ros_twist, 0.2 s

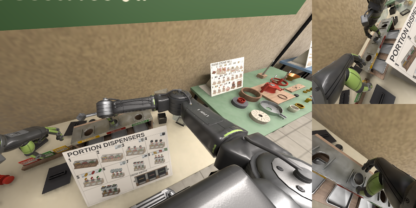R 536 72 174, 1 1 -100, 100 1 1, 56, tips 15 11 124, 24 82 125, 6 82 125, -10 40 66, -21 39 60. L 421 305 252, 0 0 -100, -82 58 0, 59, tips 15 -10 125, 24 -84 125, 6 -84 126, -10 -40 66, -22 -39 60. Base. Head -21 45. Camera 99 -27 674, 66 -26 -71, -37 -93 0

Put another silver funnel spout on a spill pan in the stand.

right_twist: {linear: {x: 0.002, y: 0.001, z: 0.158}, angular: {x: 0.00, y: 0.00, z: 0.00}}
right_gripper: {position: 0.056}
right_thumb: {thumb_x: 0.000, thumb_y: 0.000, thumb_z: 0.000}
right_index: {index_x: 0.000, index_y: 0.000, index_z: 0.000}
right_middle: {middle_x: 0.000, middle_y: 0.000, middle_z: 0.000}
right_ring: {ring_x: 0.000, ring_y: 0.000, ring_z: 0.000}
right_little: {little_x: 0.000, little_y: 0.000, little_z: 0.000}
left_twist: {linear: {x: 0.000, y: 0.000, z: 0.000}, angular: {x: 0.00, y: 0.00, z: 0.00}}
left_gripper: {position: 0.059}
left_thumb: {thumb_x: 0.000, thumb_y: 0.000, thumb_z: 0.000}
left_index: {index_x: 0.000, index_y: 0.000, index_z: 0.000}
left_middle: {middle_x: 0.000, middle_y: 0.000, middle_z: 0.000}
left_ring: {ring_x: 0.000, ring_y: 0.000, ring_z: 0.000}
left_little: {little_x: 0.000, little_y: 0.000, little_z: 0.000}
cmd_vel: {linear: {x: 0.000, y: 0.000}, angular: {z: 0.00}}
head: {pan: 0.00, tilt: 0.00}
